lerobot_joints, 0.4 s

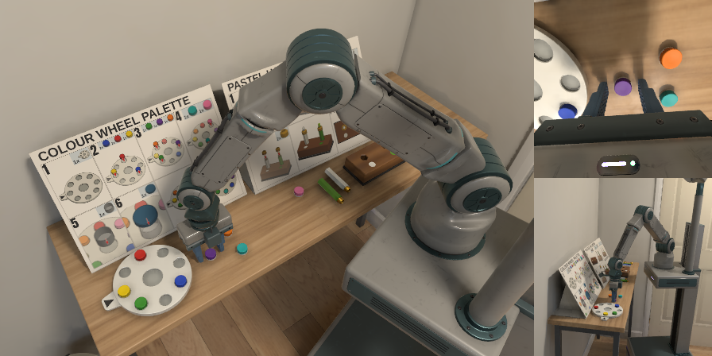R joints -42 47 -5 103 7 32 50, 460 319 21, -1 0 -100, -30 -95 1, 44. Torso joints 580. Base. Camera -2 668 893, 43 -52 -74, -77 -64 0
{"j1.pos": -42.5, "j2.pos": 46.5, "j3.pos": -5.2, "j4.pos": 102.7, "j5.pos": 7.4, "j6.pos": 31.7, "j7.pos": 50.2, "grip.pos": 40, "t1.pos": 580.0, "forward.pos": 0.0, "left.pos": 0.0, "turn_left.pos": 0.0}

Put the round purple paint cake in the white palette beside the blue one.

{"j1.pos": -42.6, "j2.pos": 46.0, "j3.pos": -5.2, "j4.pos": 102.9, "j5.pos": 7.3, "j6.pos": 32.0, "j7.pos": 50.3, "grip.pos": 0, "t1.pos": 580.0, "forward.pos": 0.1, "left.pos": 0.0, "turn_left.pos": 0.0}
